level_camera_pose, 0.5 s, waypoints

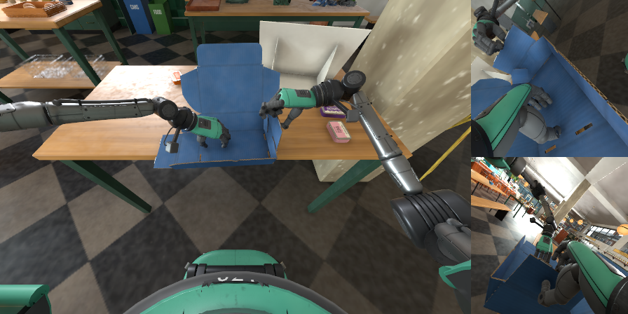R 104 333 368, -54 84 -1, -84 -54 -2, 29, tips 17 16 107, 16 77 107, 6 43 74, -10 41 66, -22 39 59. L -78 445 375, 0 97 24, -100 2 -7, 50, tips 15 -14 124, 21 -79 125, 4 -79 125, -12 -80 121, -28 -82 109. Base. Head 0 46. Camera 1263, 0 81 58, 100 0 0
R526583342446584499416446498029t500500500i500500500m500500500r500500500l500500500 L481611344500597524400502493050t500500500i500500500m500500500r500500500l500500500 B500500500 E500500

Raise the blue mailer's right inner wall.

R516586343445584499416445498027t499501499i500500499r500500499 L480614344499597523400500493057t500502500i502491501r499500500l500500501
